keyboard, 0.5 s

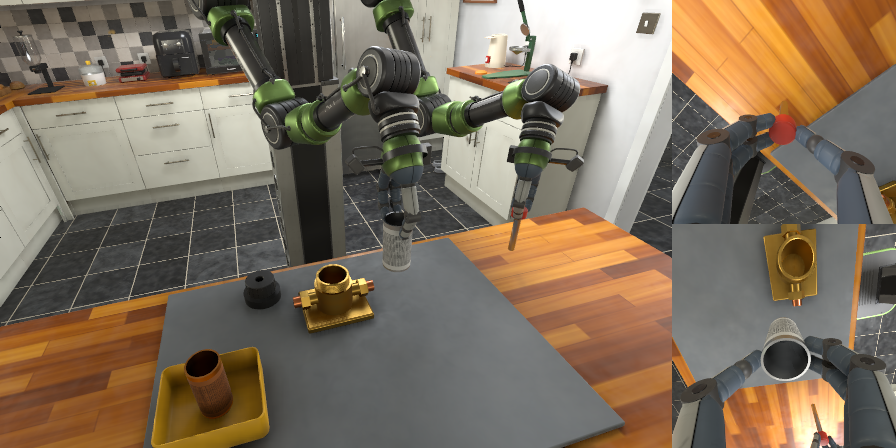R 88 339 547, 0 100 3, -22 -3 97, 42, tips 0 -29 144, 12 29 146, -12 30 146. L 363 408 686, 3 100 4, -52 5 -85, 19, tips 0 19 145, 12 -17 146, -12 -17 146. Base. Camera 551, -3 53 85, 100 5 0

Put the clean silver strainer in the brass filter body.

R> a94 f5 w7 e5 x15 L> x15
